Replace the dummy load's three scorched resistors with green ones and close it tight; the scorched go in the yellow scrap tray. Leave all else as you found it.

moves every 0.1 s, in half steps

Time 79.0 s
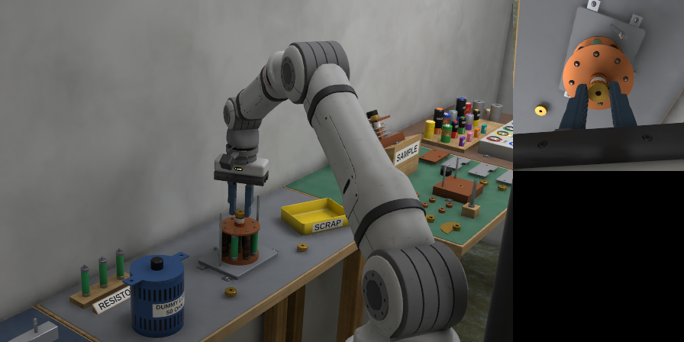C523 R494681615500600500401500516023e523579537

R500498498500436500500
R500498498500478500500
hold
hold
R500498498500550500510
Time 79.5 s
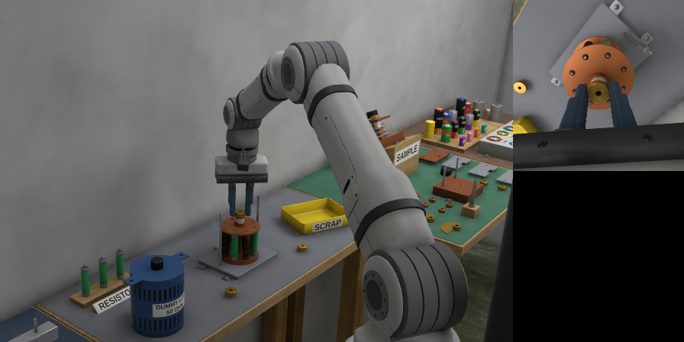C523 R494681615500600500401500487023e523579537

R500498498500600500509
R500498498500618500500
R500498498500620500500
R500500500500620500500
R500502500500620500500
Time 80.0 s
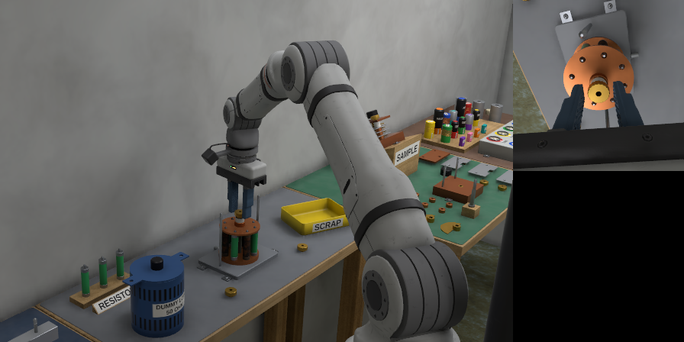C523 R494681615500600500430500571032e523579537

R500500500500620500500
R502500500500620500500
R502500500500618500500
R500500500500618500500
R500498500500618500500
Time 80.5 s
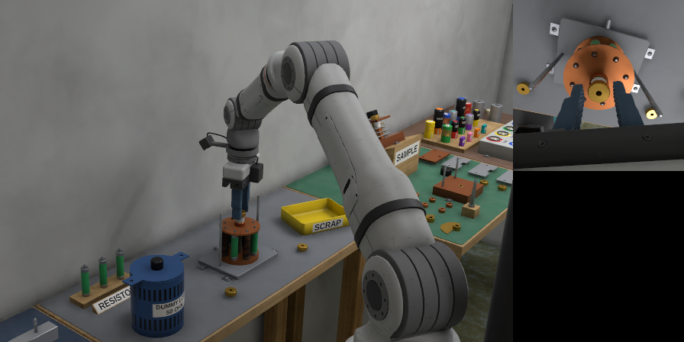C523 R494681615500600500544500590032e523579537

R500500500500620500500
R500500500500620500500
R500500500500618500500
R500498498500618500500
R500498498500618500500
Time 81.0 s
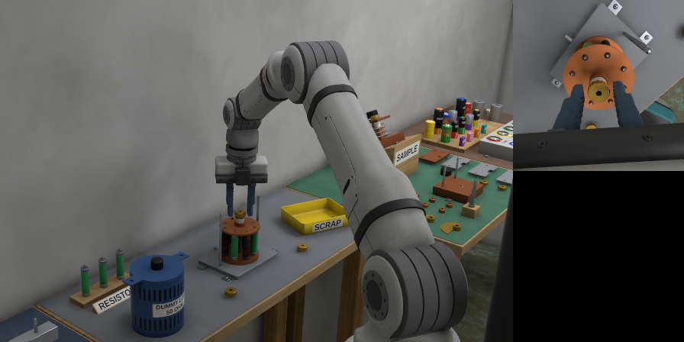C523 R494681615500600500599500510032e523579537

R500500500500620500500
R500500500500620500500
R500500500500618502500
R500498500500618502500
R502500500500620500500
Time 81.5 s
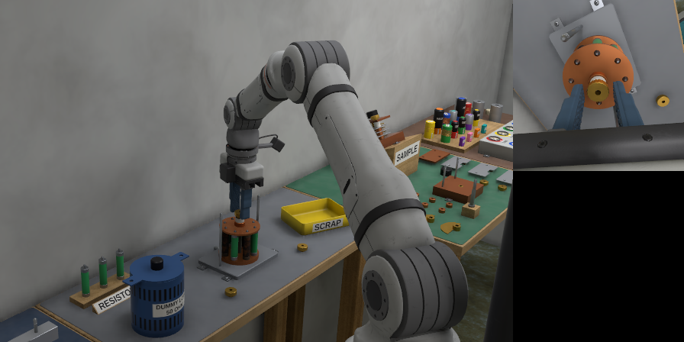C523 R494681615500600500553500415032e523579537

R500500500500620500500
R500500500500618500500
R500498500500618500500
R500500500500618500500
R500500500500610500483
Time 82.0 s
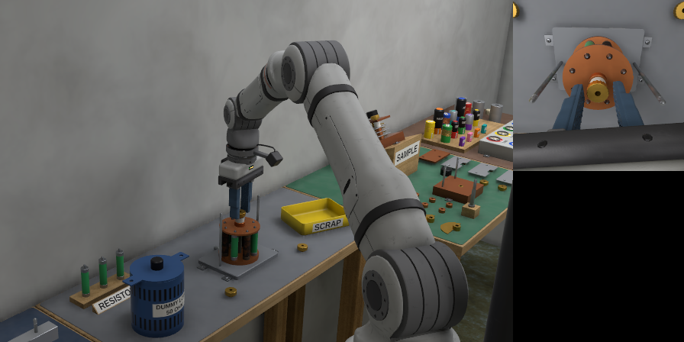C523 R494681615500600500446500416032e523579537

R500500500500566500500
R500500500500512500500
R500500498500450500500
R500500498500404500500
R500500498500384500500
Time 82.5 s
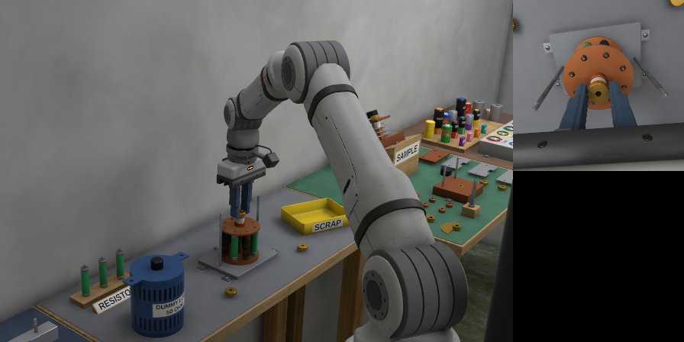C523 R494681615500600500443500418023e523579537

R500500498500380500500
R500500498500380500500
R500500498500380500500
R500500498500380500500
R500500498500380500500
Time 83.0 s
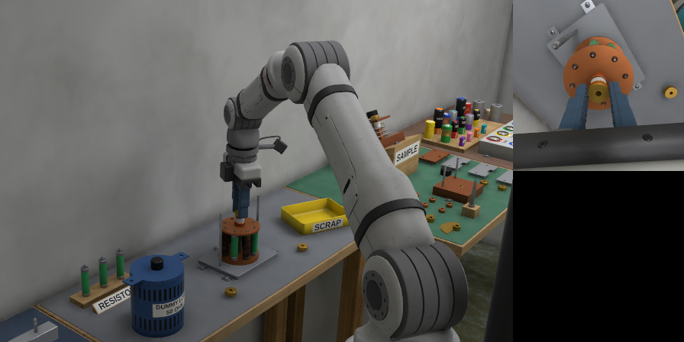C523 R494681615500600500549500413023e523579537

R500500498500380500500
R500500498500380500500
R500500498500380500500
R500500498500380500500
R500500498500380500500
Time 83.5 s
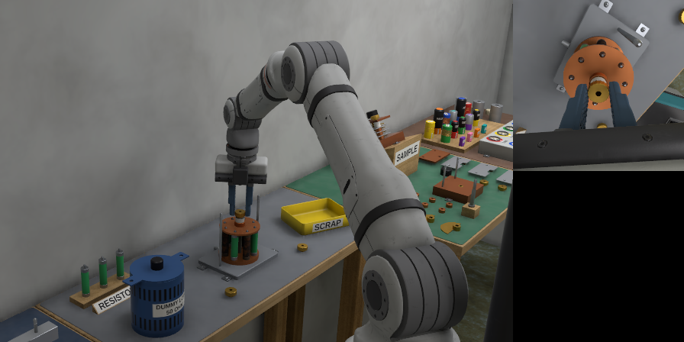C523 R494681615500600500600500505023e523579537

R500500498500380500500
R500500498500380500500
R500500498500380500500
R500500498500380500500
R500500498500382500500
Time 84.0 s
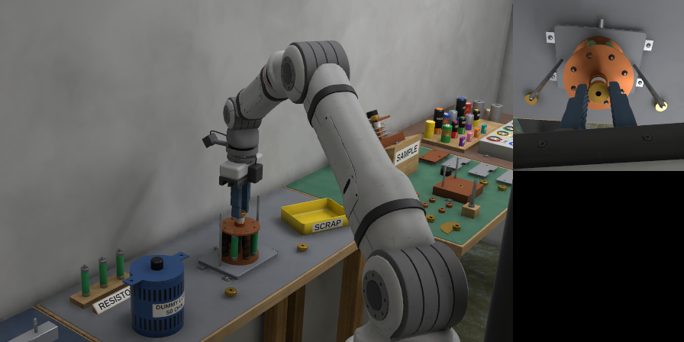C523 R494681615500600500539500592023e523579537

R500500498500382500500
R500500498500380500500
R500500498500380500500
R500500498500380500500
R500500498500380500500
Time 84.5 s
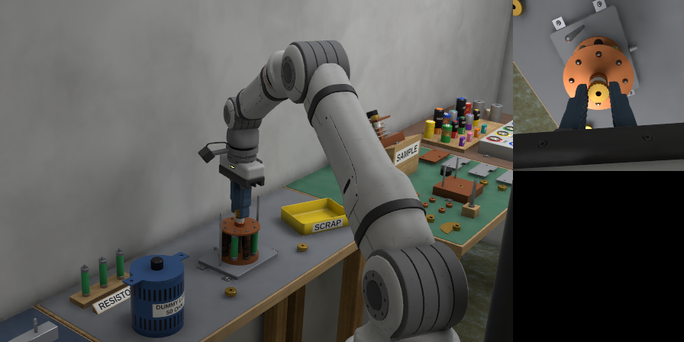C523 R494681615500600500435500576023e523579537

R500500498500380500500
R500500498500380500500
R500500498500388500500
R500500498500430500500
R500500498500474500500
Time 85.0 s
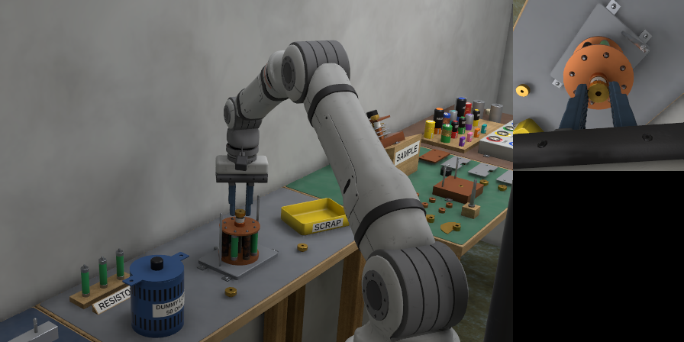C523 R494681615500600500400500492023e523579537

hold
hold
R500500498500550500510
R500500498500600500508
R500500498500618500500
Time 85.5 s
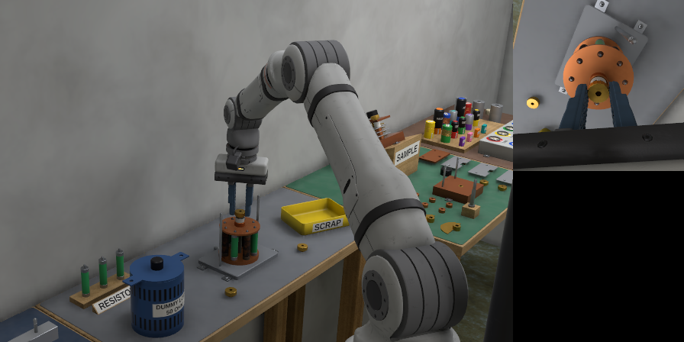C523 R494681615500600500403500523025e523579537

R500500500500620500500
R500498500500618500500
R500500500500618500500
R500500500500620500500
R500500500500620500500
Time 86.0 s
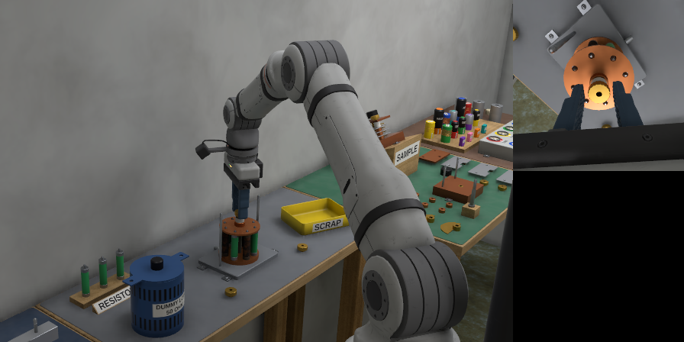C523 R494681615500600500468500595031e523579537

R500498500500618500500
R500498500500618500500
R502500500500618500500
R502500500500620500500
R500500500500620500500
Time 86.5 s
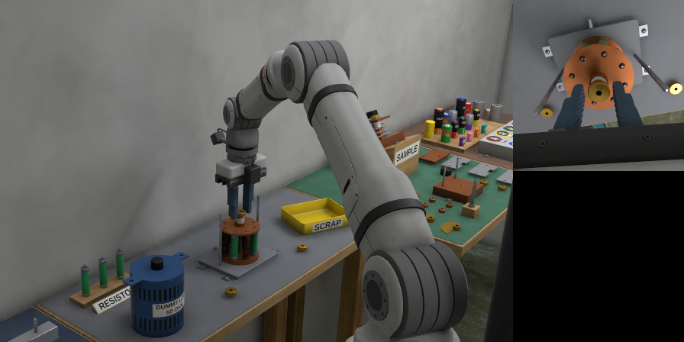C523 R494681615500600500579500561031e523579537

R500500500500618500500
R500500500500618502500
R500498500500620502500
R500498500500620500500
R500500500500618500500
